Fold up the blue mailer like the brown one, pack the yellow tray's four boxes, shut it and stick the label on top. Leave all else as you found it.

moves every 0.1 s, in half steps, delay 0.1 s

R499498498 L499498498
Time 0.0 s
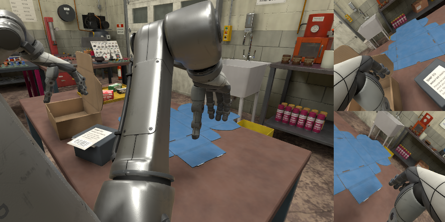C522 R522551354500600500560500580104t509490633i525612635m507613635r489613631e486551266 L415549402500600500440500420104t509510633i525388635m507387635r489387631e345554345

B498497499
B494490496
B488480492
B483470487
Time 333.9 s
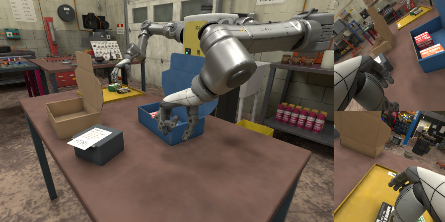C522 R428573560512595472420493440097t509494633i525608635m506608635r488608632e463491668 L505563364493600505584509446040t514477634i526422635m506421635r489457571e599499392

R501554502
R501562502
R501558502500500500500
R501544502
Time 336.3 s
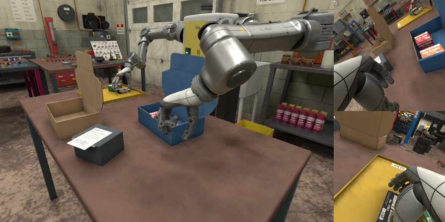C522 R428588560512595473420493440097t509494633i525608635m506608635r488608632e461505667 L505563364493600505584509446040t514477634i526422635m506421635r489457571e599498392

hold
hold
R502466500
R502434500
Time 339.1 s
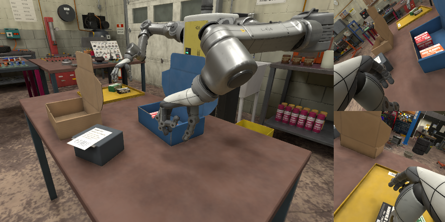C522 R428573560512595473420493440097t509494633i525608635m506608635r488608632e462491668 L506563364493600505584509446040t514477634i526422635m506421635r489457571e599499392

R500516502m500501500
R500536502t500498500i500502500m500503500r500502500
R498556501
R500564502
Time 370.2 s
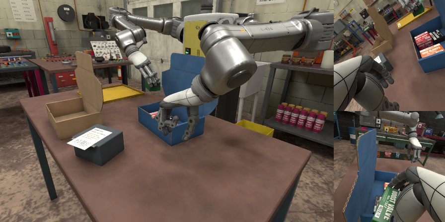C522 R486551463542590510535494407085t511501634i525602635m507602635r489602631e428480560 L505563364493600505584508446040t514477634i526422635m506421635r489457571e599498392

R596520415498480500500t499515500e555548382
R597524419498480500500t499515500e564548384
R594530421498480500500t499515500
R586542427498480501500t499514500
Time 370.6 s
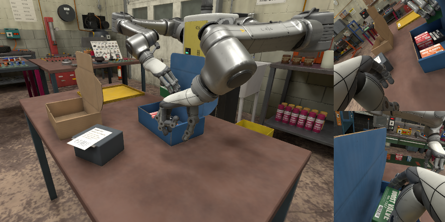C522 R506555444540590516549494413085t511501634i525602635m507602635r489602631e439489536 L505563364493600505584508446040t514477634i526422635m506421635r489457571e599498393

R559574453t499514500
R532602479496496499500t499514500e542580465
R509602498t499514501r500497500e523570489
R501584504t499515501
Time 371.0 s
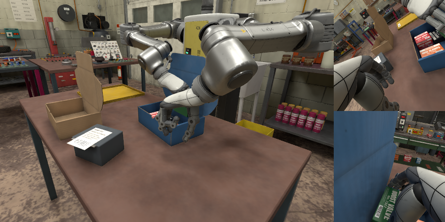C522 R519570433538590520558494419085t511501634i525602635m507602635r489602631e451504521 L506563363493600505584509446040t514477634i526422635m506421635r489457571e599498393

R501558504t499515501
R501536502t499515500i500494501r500496500
R500516502t498515500
R499504504t498515500
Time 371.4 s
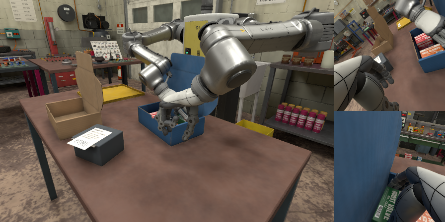C522 R520584433539590519557493418085t510501634i525602635m507602635r489602631e454513521 L505563364493600505584509446040t514477634i526422635m506421635r489457571e599498393

Rt498514500i500493501
Rt498514500
Rt498514500
Rt498514501
Rt499507500i500497500m500498500r500498500
Rt500501500i499500500m500500501r500500501
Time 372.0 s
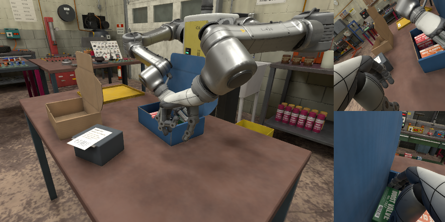C522 R520585433538590519557493418085t511501634i525602636m507602635r489602631e454513521 L505563364493600505584509446040t514477634i526422635m506421635r489457571e599498393

Rt500499500i500501500m500501500r500501500
Rm500501500r500501500
Rt500499500i500501500r500501500
Rt500499500i500501500m500501500r500501500
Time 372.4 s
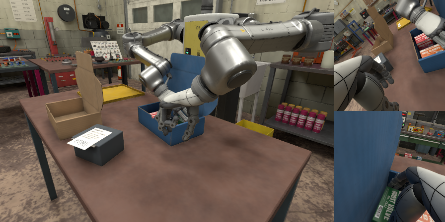C522 R520585433538590519557493418088t510500634i525604635m507604635r489603631e454513521 L505563364493600505584509446040t514477634i526422635m506421635r489457571e599498393

Rt499497500i500503500m500503500r500503500
Rm500504500
Rt499497500i500501500m500502500
Rt500497500i500499500m500499500
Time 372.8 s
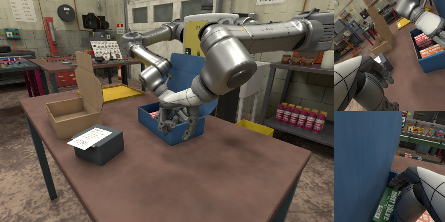C522 R519585433538590519557493418093t510498634i525607635m507607635r489606631e454513521 L505563364493600505584509446040t514477634i526422635m506421635r489457571e599498393

R501488502m500499500
R501470502
R501448504i500499500
R501430504e490454499
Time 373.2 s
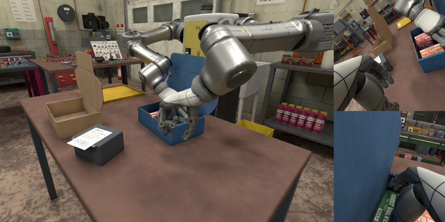C522 R519581433538590519557493418095t510495634i525606635m507606635r489606631e453512521 L505563364493600505584509446040t514477634i526422635m506421635r489457571e599498393

R501428502t500501500e492452500
R501438502i500501500
R501458502
R501478502
